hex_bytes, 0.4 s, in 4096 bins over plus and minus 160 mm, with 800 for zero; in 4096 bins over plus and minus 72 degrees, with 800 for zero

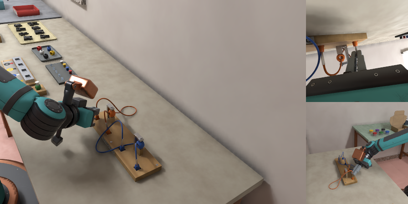R -152 511 707, 38 44 81, -91 0 42, 4. Camera 566, 4 55 84, 100 -7 0

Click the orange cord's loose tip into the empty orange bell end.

83B80581F800800800FFF
